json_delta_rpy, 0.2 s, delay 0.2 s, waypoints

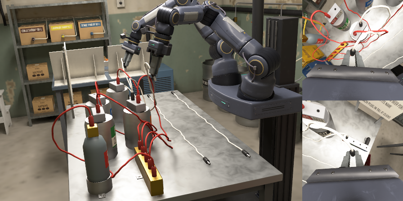R 550 -458 1064, 44 1 -90, 47 -85 22, 15. L 537 164 1145, 32 -3 -95, -71 -67 -22, 15. Base. Camera 851 1438 1447, -21 -93 -31, -97 25 -7

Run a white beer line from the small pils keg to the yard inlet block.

{"right": {"position": {"x": 59.6, "y": -7.0, "z": 19.6}, "rotation": {"roll": 12.4, "pitch": -8.7, "yaw": -10.8}, "grip": 0.00}, "left": {"position": {"x": 78.4, "y": -30.5, "z": 13.4}, "rotation": {"roll": -10.9, "pitch": -6.5, "yaw": 7.0}, "grip": 0.00}, "base": {"forward": 0.2, "left": 0.1, "turn_left": 0.0}}
